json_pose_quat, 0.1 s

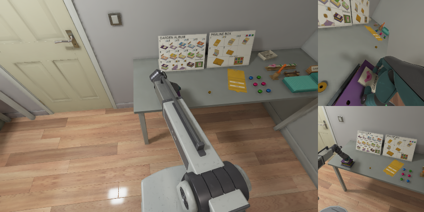R 683 -15 62, 5 0 -100, -1 -100 0, 20, tips 17 20 106, 17 78 105, 7 33 70, -8 29 64, -17 31 57. Base. Camera 26 162 864, 57 -7 -82, -12 -99 0
{"arm": {"position": [0.683, -0.015, 0.062], "rotation": [0.002, 1.000, -0.005, 0.024], "gripper": 0.020, "thumb": [0.017, 0.020, 0.106], "index": [0.017, 0.078, 0.105], "middle": [0.007, 0.033, 0.070], "ring": [-0.008, 0.029, 0.064], "little": [-0.017, 0.031, 0.057]}, "base": [0.000, 0.000, 0.000]}

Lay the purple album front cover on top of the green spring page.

{"arm": {"position": [0.683, -0.014, 0.060], "gripper": 0.005, "thumb": [0.017, 0.029, 0.103], "index": [0.017, 0.068, 0.102], "ring": [-0.008, 0.029, 0.063], "little": [-0.017, 0.031, 0.058]}}
